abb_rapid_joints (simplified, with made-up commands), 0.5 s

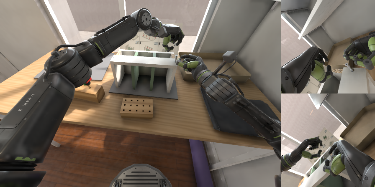R joints 38 56 -35 127 11 -46 147, 547 -175 211, 62 79 -3, 79 -62 -5, 11, tips 17 29 106, 17 66 108, 7 44 74, -10 40 65, -22 39 59. L joints 96 0 -76 50 105 -43 -20, 623 -171 226, 19 -41 -89, -40 80 -45, 7, tips 18 -31 106, 18 -63 108, 6 -44 74, -9 -40 66, -21 -39 59. Torso joints 285. Base. Head 0 47. Camera 102 -2 453, 68 0 -73, 0 -100 0
T_ROB_R: MoveAbsJ [37.9,55.7,-34.8,127.3,10.7,-46.2,146.6], v10, fine, tool0;
T_ROB_R: g_MoveTo 11.3;
T_ROB_R: Set_thumb [17.3,28.5,106.4];
T_ROB_R: Set_index [17.4,65.9,107.6];
T_ROB_R: Set_middle [6.6,43.8,73.9];
T_ROB_R: Set_ring [-9.8,40.5,65.4];
T_ROB_R: Set_little [-21.7,39.0,59.4];
T_ROB_L: MoveAbsJ [96.2,0.4,-75.9,49.7,104.6,-43.2,-20.3], v10, fine, tool0;
T_ROB_L: g_MoveTo 6.9;
T_ROB_L: Set_thumb [17.6,-31.2,106.1];
T_ROB_L: Set_index [18.0,-62.7,107.9];
T_ROB_L: Set_middle [6.3,-43.7,73.8];
T_ROB_L: Set_ring [-9.5,-39.8,65.7];
T_ROB_L: Set_little [-20.9,-38.8,59.3];
Set_torso [284.9];
Set_base [0.0,0.0,0.0];
Set_head [0.1,47.2];

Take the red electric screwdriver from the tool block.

T_ROB_R: MoveAbsJ [35.7,62.1,-31.2,130.1,14.4,-44.3,148.2], v80, fine, tool0;
T_ROB_R: Set_thumb [17.3,28.4,106.4];
T_ROB_R: Set_index [17.2,65.8,107.5];
T_ROB_R: Set_middle [6.6,43.9,73.2];
T_ROB_R: Set_ring [-9.8,40.5,66.4];
T_ROB_R: Set_little [-21.5,39.1,58.9];
T_ROB_L: MoveAbsJ [96.1,0.4,-75.9,49.6,104.6,-43.3,-20.4], v10, fine, tool0;
T_ROB_L: Set_thumb [17.7,-31.9,106.2];
T_ROB_L: Set_index [18.2,-61.9,107.9];
T_ROB_L: Set_middle [6.3,-43.9,73.6];
T_ROB_L: Set_ring [-9.5,-39.8,65.5];
T_ROB_L: Set_little [-20.7,-38.9,59.3];
Set_base [0.2,0.2,0.0];
Set_head [-0.1,47.1];
